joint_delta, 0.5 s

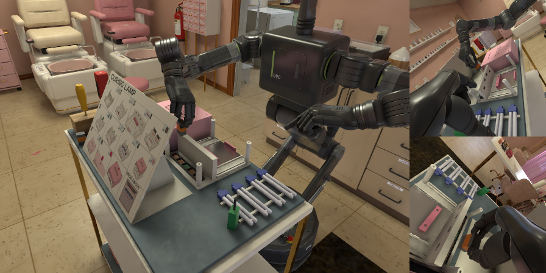R joints 79 17 -48 77 79 -85 -38, 567 -21 167, 17 -2 -99, 8 100 0, 22, tips 15 28 124, 24 65 126, 6 65 125, -10 43 56, -22 42 51. L joints 97 92 -84 113 142 -56 -59, 389 297 203, 17 -39 -91, -36 83 -42, 64, tips 15 9 124, 15 -99 126, 6 -43 74, -10 -40 66, -22 -39 60. Torso joints 241. Base. Camera 979 609 577, -53 -66 -53, -79 62 2

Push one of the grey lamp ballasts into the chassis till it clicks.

R463473484438485543419485t502527490i498486496m500486495r500500500l501499500 L500501500501500500500499t500500500i500497499m500499499r500500500l500500500 B500500500
